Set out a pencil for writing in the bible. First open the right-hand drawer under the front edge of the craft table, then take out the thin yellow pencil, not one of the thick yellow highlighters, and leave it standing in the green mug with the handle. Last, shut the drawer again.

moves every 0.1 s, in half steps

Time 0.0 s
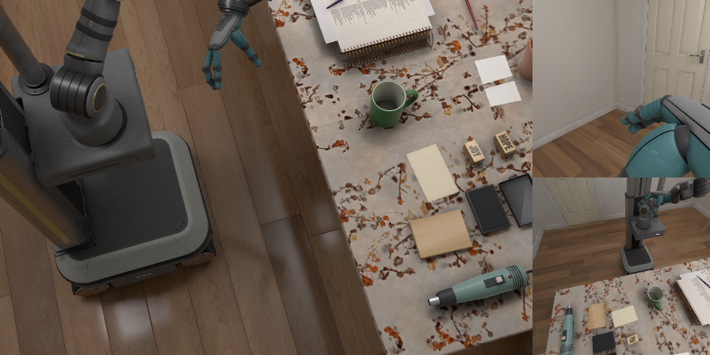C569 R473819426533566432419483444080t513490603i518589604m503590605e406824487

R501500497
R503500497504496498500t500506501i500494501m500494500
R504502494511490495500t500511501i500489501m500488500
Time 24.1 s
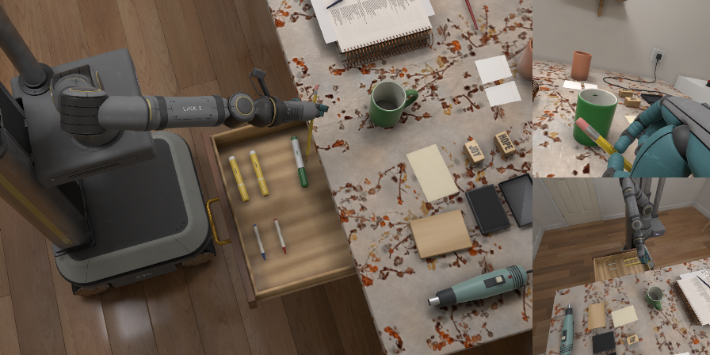C569 R515873434538579548591477465000t514530590i516544592m505538554e401812403

R586448521536536487500
R586448521536534487500
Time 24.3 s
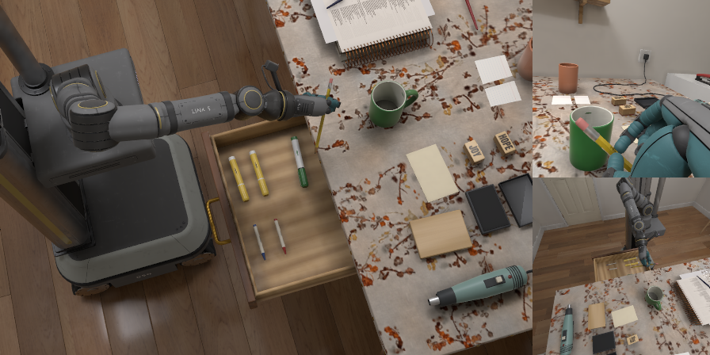C569 R522869436546573551586479454000t514530590i516544592m505538554e405817398

R586446521536534487500
R587448523536534487500
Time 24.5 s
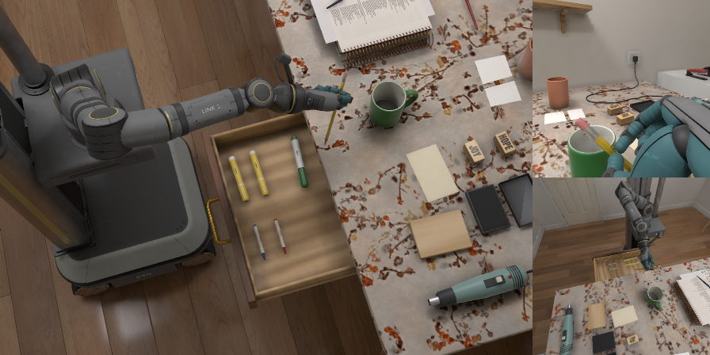C569 R529864438553566554580481444000t514530590i516544592m505538554e410822396

R587448523536536487500
R588448525533536486500
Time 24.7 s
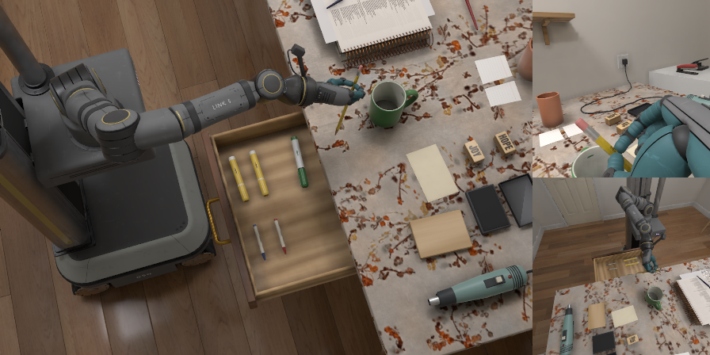C569 R536860439560558554574485434000t514530590i516544592m505538554e416826397

R586448525533536486500
R586448525533536486500
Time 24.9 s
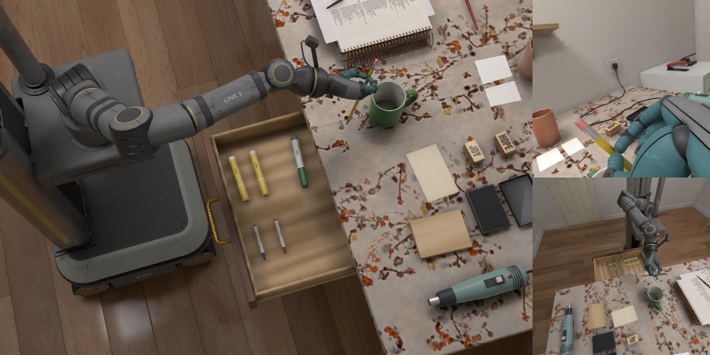C569 R544855441568551553566489426000t514530590i516544592m505538554e422830400

R586448525535534486500
R576454523531530487500
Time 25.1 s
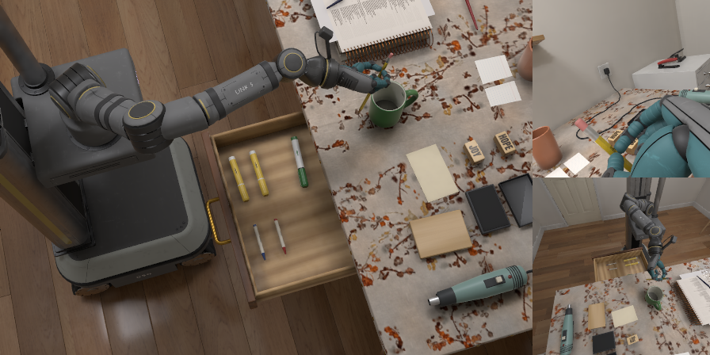C569 R551851443574543551559494419000t514530590i516544592m505538554e428833404

R562462520526526489500
R539474512
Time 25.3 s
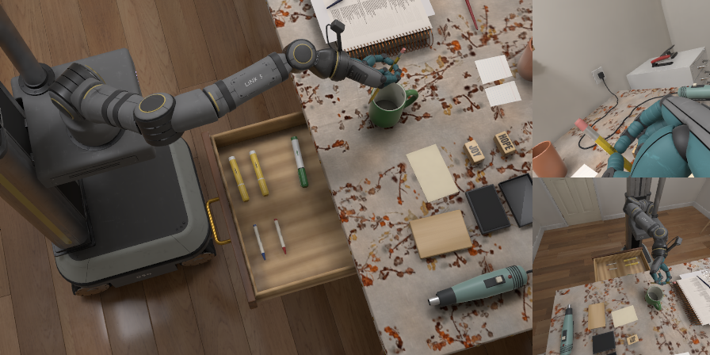C569 R556848444579538549553499415000t514530590i516544592m505538554e433835409

R520486507507510497500
hold
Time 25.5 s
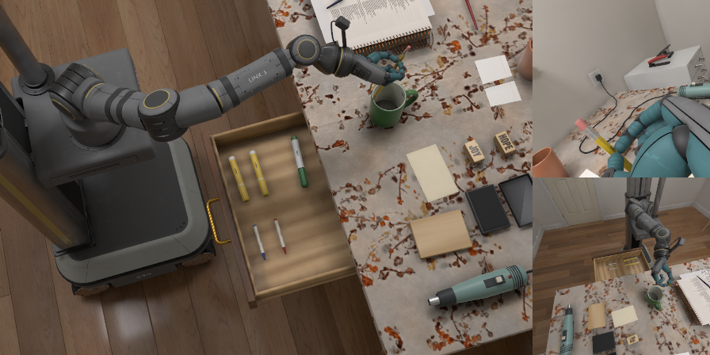C569 R558847445580536547551500414000t514530590i516544592m505538554e435836412

hold
R500498500499500498500
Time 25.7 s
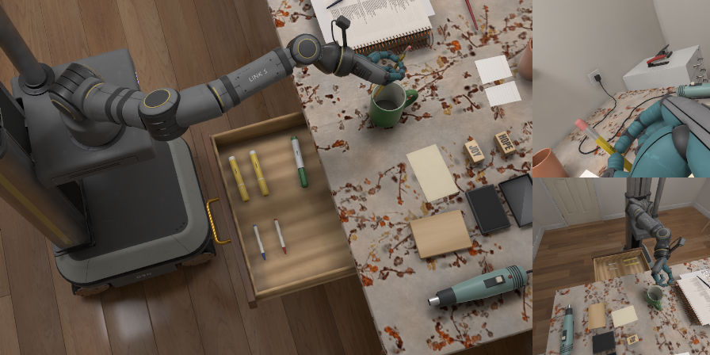C569 R558847445580536547550500414000t514530590i516544592m505538554e435836412

hold
hold
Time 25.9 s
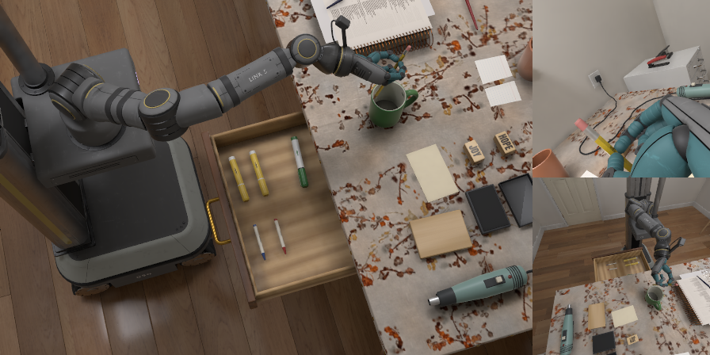C569 R558846445581536547551500414000t514530590i516544592m505538554e435836412

hold
R516506507501500497500
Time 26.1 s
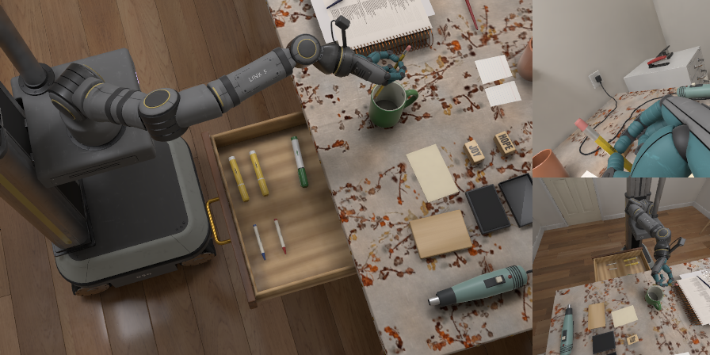C569 R558846445581536547551500414000t514530590i516544592m505538554e435836412

R531516511505500496500
R535542512504500494500
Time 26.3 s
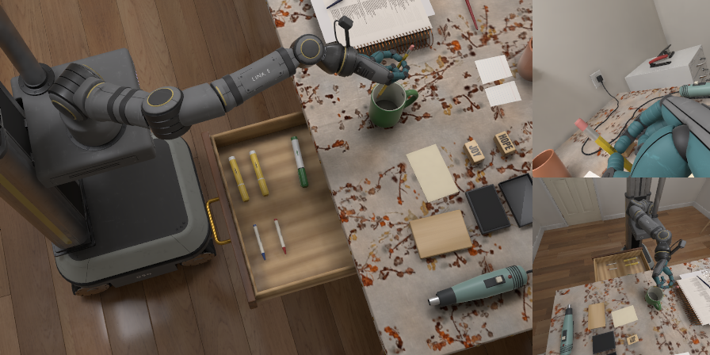C569 R561848446581534548551500414000t514530590i516544592m505538554e436837414

R529568508504500494500
R514590503502500495500
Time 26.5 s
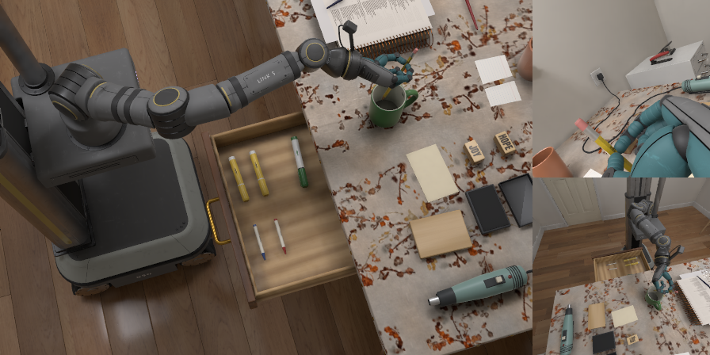C569 R563854446582532548551500414000t514530590i516544592m505538554e438840415

R504600498
R497596497501500497500
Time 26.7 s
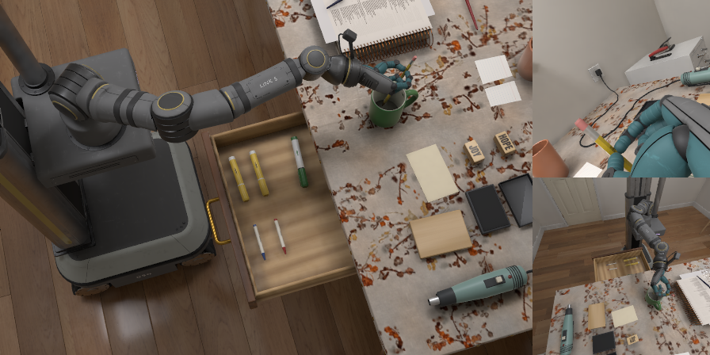C569 R563862446582532548551500414000t514530590i516544592m505538554e439844415

R494584496
R496564500
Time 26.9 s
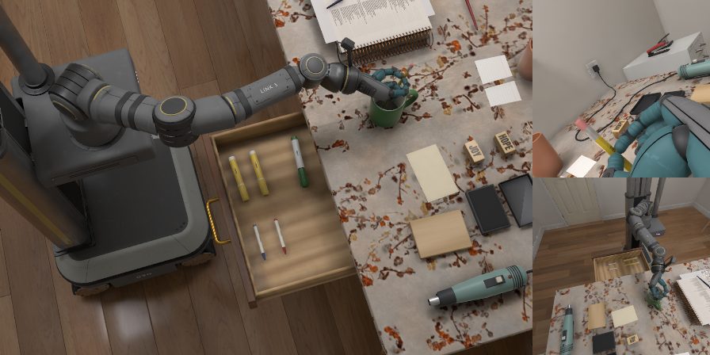C569 R563869446582531548551500414000t514530590i516544592m505538554e439847413

R497546499
R497526499
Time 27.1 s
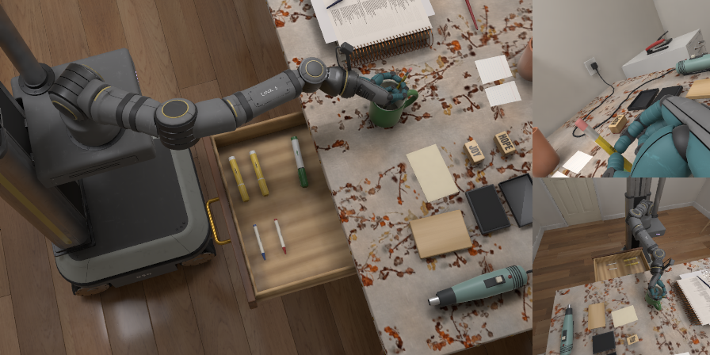C569 R562872446582531548551500414000t514530590i516544592m505538554e440849413

hold
hold
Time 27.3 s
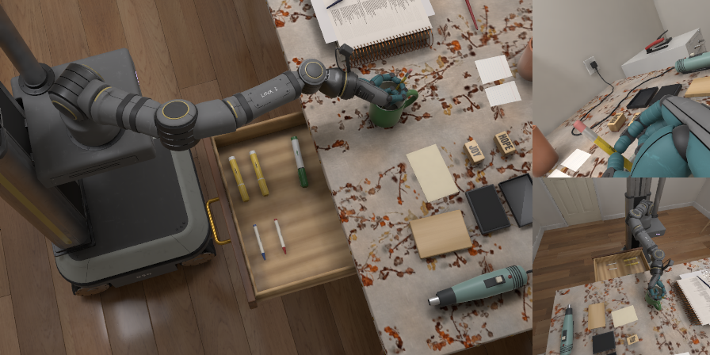C569 R562873446582531548551500414000t514530590i516544592m505538554e440850413

R500500500
hold
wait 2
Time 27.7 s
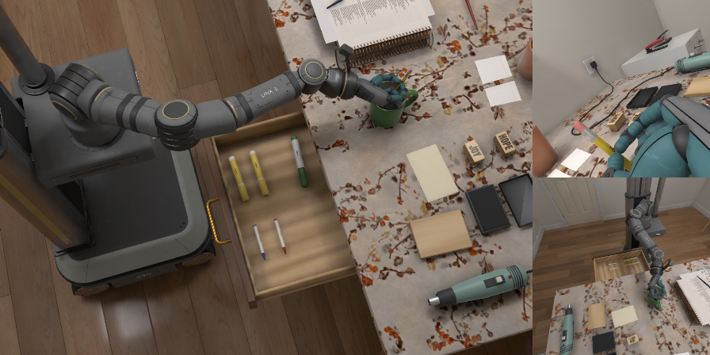C569 R562873446582531548551500414000t514530590i516544592m505538554e440850413

Rt500502500i501496498
R499498498t500501500i500499499
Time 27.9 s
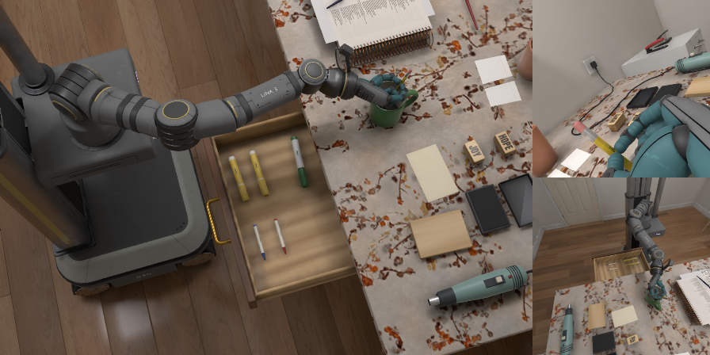C569 R562873446582531548551500414000t514530590i516544592m505538554e440850413

R497500497t500499500i500501500
R494498496t500499500i500502500
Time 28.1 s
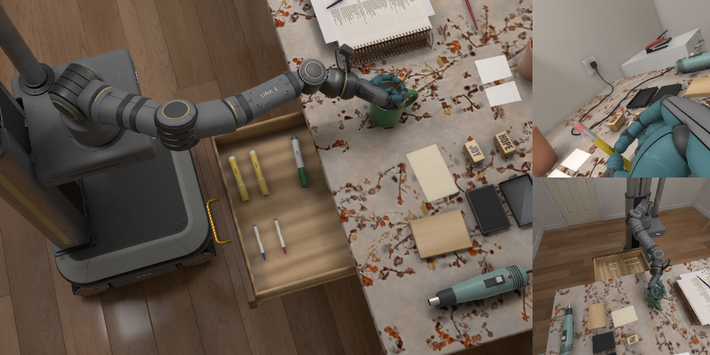C569 R562873446582531548551500414000t514529591i516544592m505538554e440850413

R479494487t500498500i500502500e486502471
R459490474t500497500i499503500e471504445
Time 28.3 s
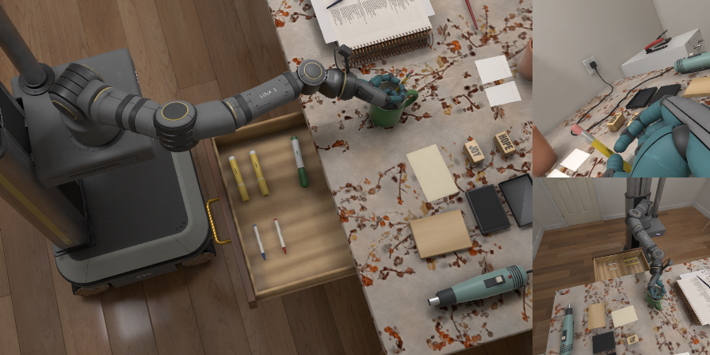C569 R561873445582531548551500414001t514528591i516546592m505538554e439850411

R432488455502502504500t500492501i499510500m500499503e453510418
R412490439503506507500t500494501m500500503e435502405
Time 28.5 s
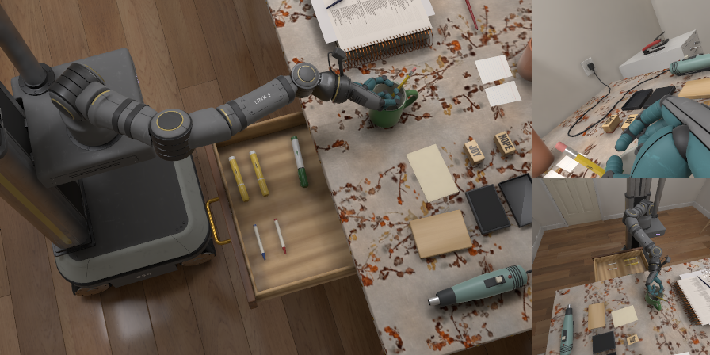C569 R557873442582531548550500414005t514526591i515549592m505537555e436850405

R401500422506512515500t500497500i499507500m500501504
R395512413508518520500t500500499m500500505
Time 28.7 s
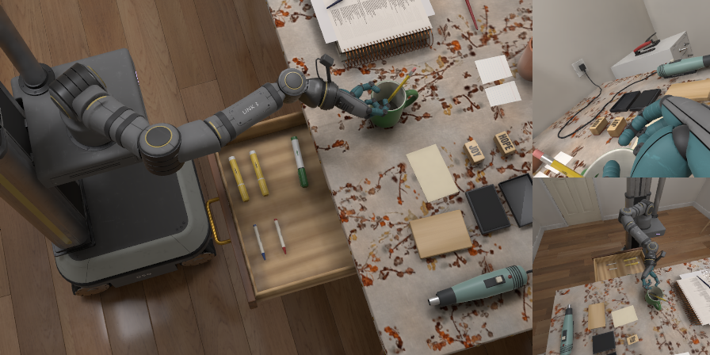C569 R551872438582532547549502413011t514522591i515554592m505537557e430850398

R395524407511522526500
R394530405511522528500m500499503
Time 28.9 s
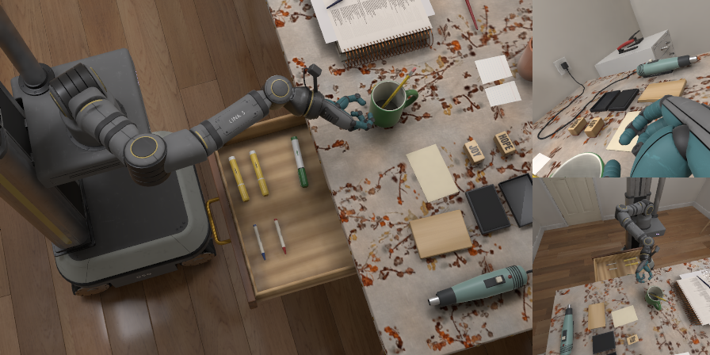C569 R540874429583537542542508410011t514523591i514556592m505537561e423848391

R393532403511522528500
R393532403512524530500
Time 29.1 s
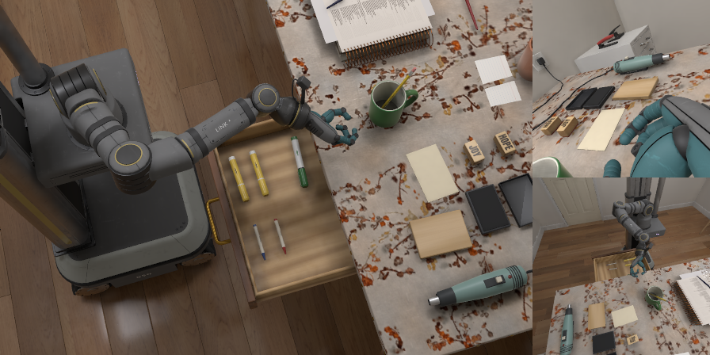C569 R534876423583540539537513408011t514523590i514556592m505537562e416846387

R393532403512524530500m500500501
R393530403512524530500
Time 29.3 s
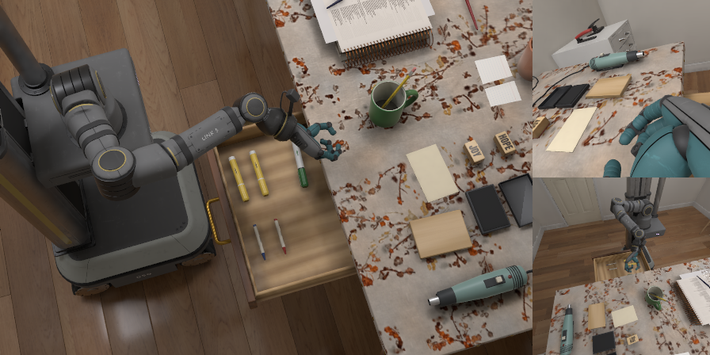C569 R523879413582547534528520406011t514523590i514556592m505537562e409843383

R395532402512524530500
R395532402512524530500
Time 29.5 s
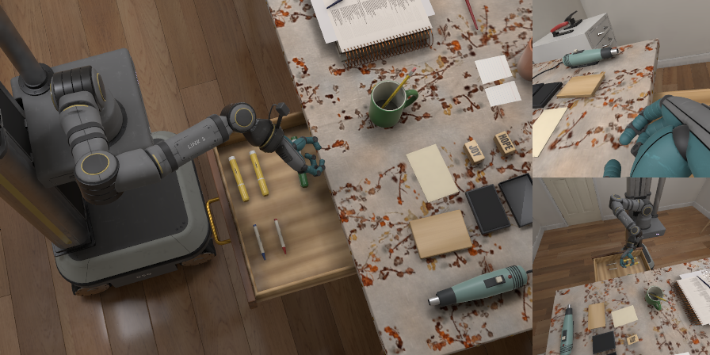C569 R514882405580552531520525405011t514523590i514556592m505537562e401841381

R395532402512524530500e406486482
R395530402512524530500e408492486
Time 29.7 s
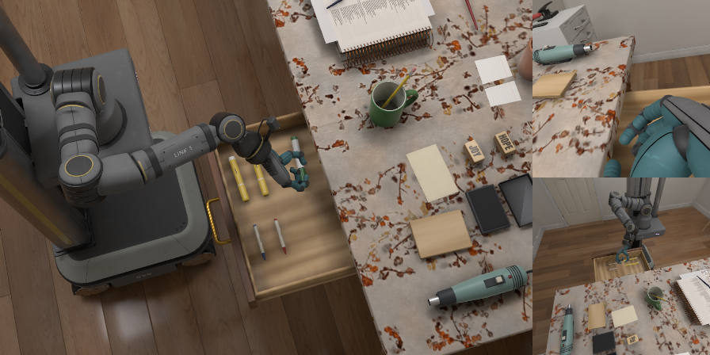C569 R505884397578557527511530405011t514523590i514556592m505537562e393840379

R395530402511522528500
R395530402511522528500
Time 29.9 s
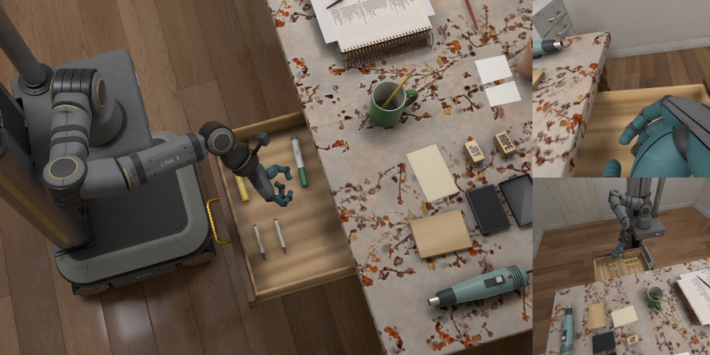C569 R496887389575562524503534406011t514523590i514556592m505537562e386840378

R395532402510524530500
R395530402510524530500
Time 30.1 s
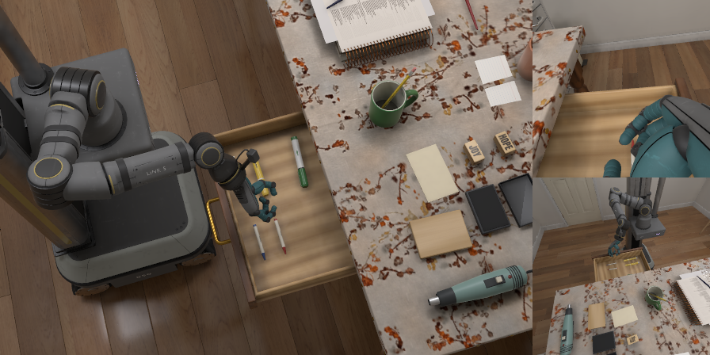C569 R487889381571567522494536407011t514523590i514556592m505537562e378839378

R398530404512524530500
R398532404511524528500
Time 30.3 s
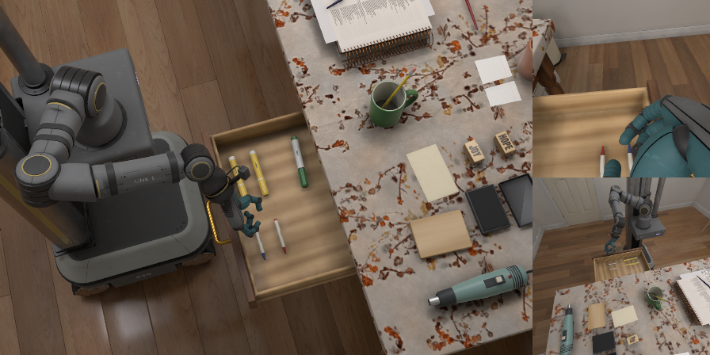C569 R479892373567572519485538409011t514523590i514556592m505537562e373838379

R401538406511522528500
R407550411510522524500
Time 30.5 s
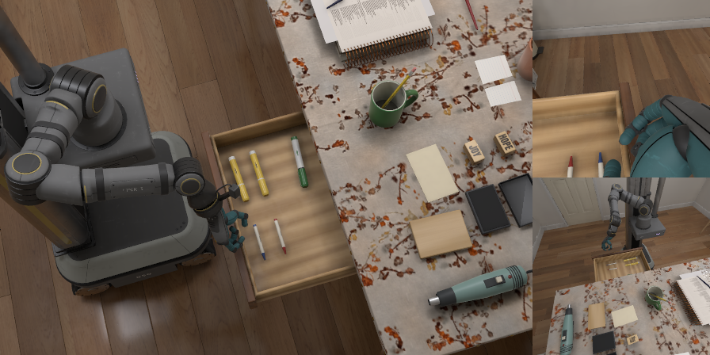C569 R470895365563576517476540412011t514523590i514556592m505537562e368837380

R422570426509518518500
R440590444508514510500e476534495
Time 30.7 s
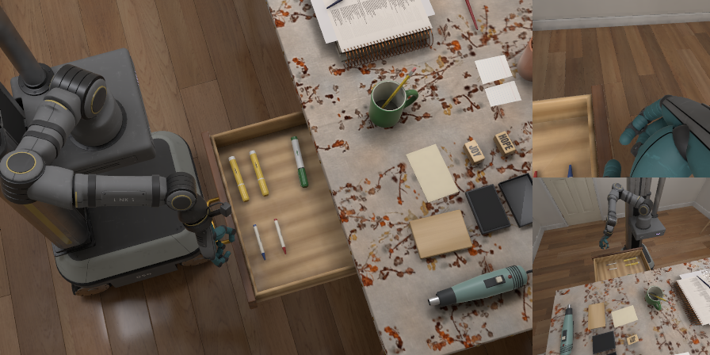C569 R463900359559579516469541414011t514523590i514556592m505537562e365838381

R465608467507508501500e484550487
R485614485505504496500e493558483
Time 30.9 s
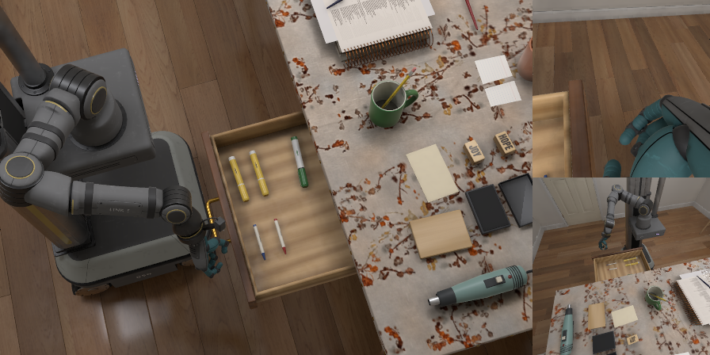C569 R459908355559579516466543416011t514523590i514556592m505537562e363842380

R497606497503502492500
R501588502501500493500
